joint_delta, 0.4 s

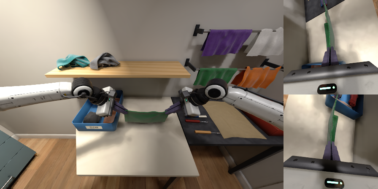R joints 67 55 -67 109 80 -64 137, 519 -149 170, 33 44 -83, 93 -1 37, 3. L joints 94 48 -101 109 -95 49 -33, 521 94 172, 33 -44 -83, -93 1 -37, 3. Torso joints 393. Base. Head 0 38. Camera 157 0 575, 79 0 -61, 0 -100 0

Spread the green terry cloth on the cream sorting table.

R433549482586423560547498 L456535470588365464597499
